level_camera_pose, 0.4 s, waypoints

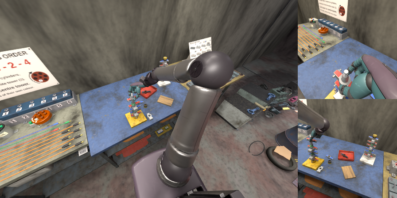R -109 528 483, -30 86 -40, -80 0 61, 13, tips 17 27 124, 17 64 125, 7 45 63, -10 43 56, -22 42 51. Base. Head -19 48. Camera 1639, 0 75 66, 100 0 0
R473632371470586460420500561013t500500500i500500500m500500500r500500500l500500500 B500500500 E500500

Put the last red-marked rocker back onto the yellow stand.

R473640371470587460420500561000t501512498i501489497
